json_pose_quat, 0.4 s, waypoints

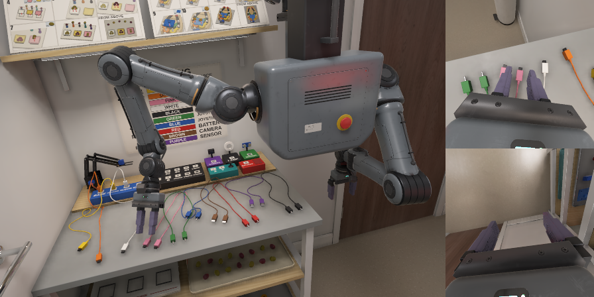R 175 -261 691, 0 0 -100, 0 100 0, 94. L 1 569 853, -55 24 -80, 40 92 0, 34. Base. Camera -727 391 1431, 90 -13 -41, -19 -98 -10
{"right": {"position": [0.175, -0.261, 0.691], "rotation": [0.000, 0.000, 1.000, 0.000], "gripper": 0.094}, "left": {"position": [0.001, 0.569, 0.853], "rotation": [0.312, -0.192, -0.928, -0.065], "gripper": 0.034}, "base": [0.000, 0.000, 0.000]}

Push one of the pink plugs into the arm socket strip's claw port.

{"right": {"position": [0.175, -0.260, 0.691]}, "left": {"position": [0.001, 0.570, 0.850], "rotation": [0.320, -0.193, -0.925, -0.065]}}
